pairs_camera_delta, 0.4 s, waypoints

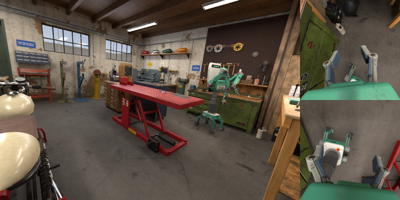R 1564 -16 2600, -6 98 19, -86 4 -50, 116. L 1885 -104 2658, 50 86 -9, -45 17 -88, 57. Base. Camera 709, 8 -97 -22

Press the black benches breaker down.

R: position x=+0 y=+0 z=+0 rotation rx=+0.1 ry=-0.1 rz=+0.4 | L: position x=+0 y=+0 z=+0 | base forward=+75 left=-3 turn_left=-14.5
